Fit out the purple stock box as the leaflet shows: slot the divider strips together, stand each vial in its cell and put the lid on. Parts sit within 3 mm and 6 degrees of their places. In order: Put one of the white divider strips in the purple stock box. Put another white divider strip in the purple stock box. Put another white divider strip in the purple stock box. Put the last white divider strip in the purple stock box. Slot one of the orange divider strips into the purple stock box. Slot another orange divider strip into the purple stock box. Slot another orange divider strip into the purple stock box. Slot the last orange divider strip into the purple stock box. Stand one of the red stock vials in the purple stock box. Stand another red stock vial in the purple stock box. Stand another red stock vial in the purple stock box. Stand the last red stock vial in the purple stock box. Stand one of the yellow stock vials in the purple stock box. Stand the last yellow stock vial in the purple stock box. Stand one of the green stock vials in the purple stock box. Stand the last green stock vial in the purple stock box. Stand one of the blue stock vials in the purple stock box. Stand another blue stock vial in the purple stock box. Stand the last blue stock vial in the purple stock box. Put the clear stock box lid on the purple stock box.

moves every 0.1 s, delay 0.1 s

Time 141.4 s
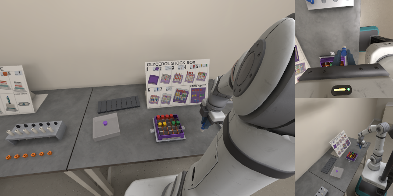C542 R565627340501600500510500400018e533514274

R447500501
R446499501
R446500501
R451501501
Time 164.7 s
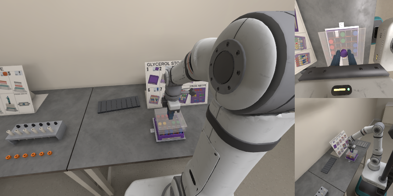C542 R528627355504600497510496401023e530514282

R500507500
R499513501500501500500
R499513501
R500509500
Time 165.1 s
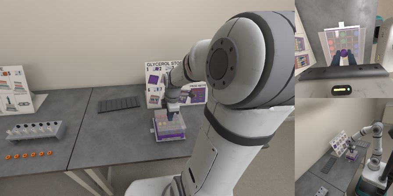C542 R528631355504600497509496400023e530515284

R501504499
R502502499
R502504499
R501507499
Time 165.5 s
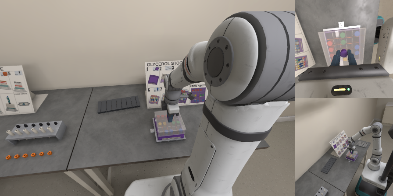C542 R528633355504600497509497400023e530515286

R500509499502500502500
R500508499503500504500
R501506499
R501506500501500501500
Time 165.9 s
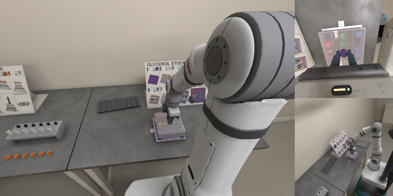C542 R528637355500600499509499400023e530515287

hold
hold
R500503500500500500513
hold
hold
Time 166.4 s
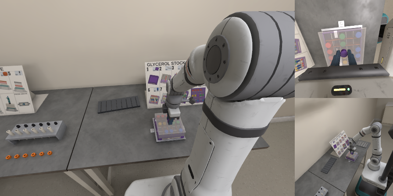C542 R528637355500600500509500400023e530515288

hold
R500497500
R500485500
R500471500500500500524
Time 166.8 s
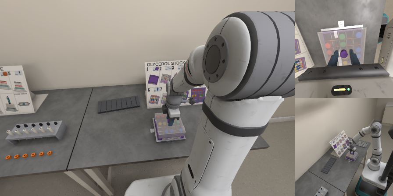C542 R528638355500600500509500400036e530515288

R500459499
R500454499
R500457498
R500463497
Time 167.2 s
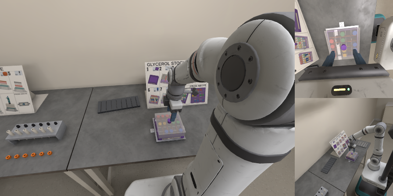C542 R528622354500600500509500400060e531514276

R500472498
R500480499
R500490500
hold
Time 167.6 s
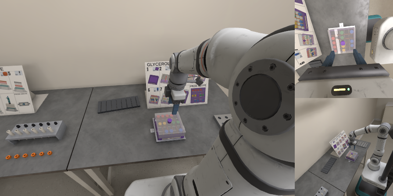C542 R528609353500600500509500400060e531514269

hold
hold
hold
hold
